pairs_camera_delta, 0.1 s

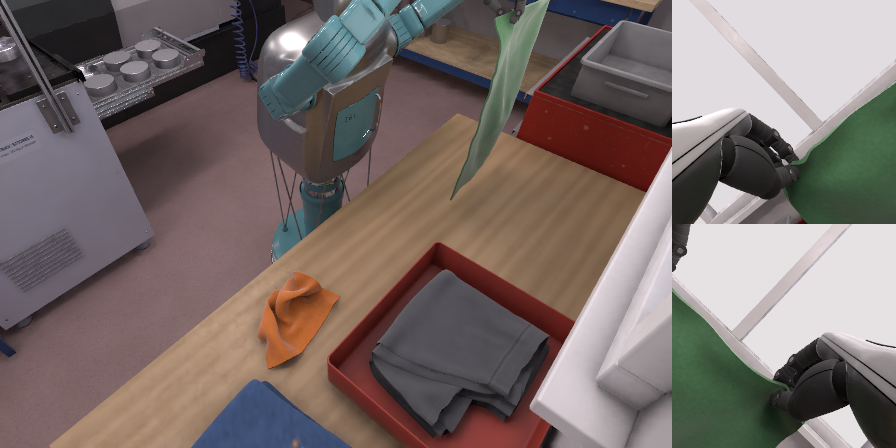R 344 -409 825, 50 77 39, 69 -8 -72, 0, tips 15 43 123, 23 54 125, 5 54 125. L 484 -534 939, 47 81 35, -64 4 77, 0, tips 17 -44 122, 24 -57 125, 4 -55 124. Base. Camera 867, 0 -68 -74

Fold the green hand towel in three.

R: position x=+0 y=+0 z=+0 thumb thumb_x=+3 thumb_y=+24 thumb_z=-12 index index_x=-4 index_y=-17 index_z=-8 middle middle_x=+0 middle_y=-8 middle_z=-4 | L: position x=+0 y=+0 z=+0 thumb thumb_x=+1 thumb_y=-21 thumb_z=-11 index index_x=-4 index_y=+18 index_z=-8 middle middle_x=+0 middle_y=+7 middle_z=-4 | base forward=+0 left=+0 turn_left=+0.0
